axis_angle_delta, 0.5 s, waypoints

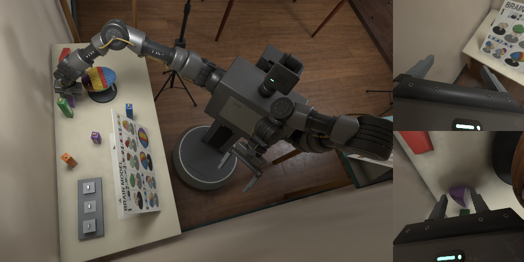R 408 -778 837, 10 -14 -98, -60 78 -17, 54. L 413 59 1178, 71 0 -71, -31 -90 -32, 110. Base. Camera 713 -112 1955, -43 -4 -90, -51 84 21

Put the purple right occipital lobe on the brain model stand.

right rotation: 0.18 0.25 0.95 0.1; gripper: 4.5
left position: 0.0 0.0 -0.1; rotation: -0.23 0.01 -0.97 0.5
base: 0.0 0.0 0.0
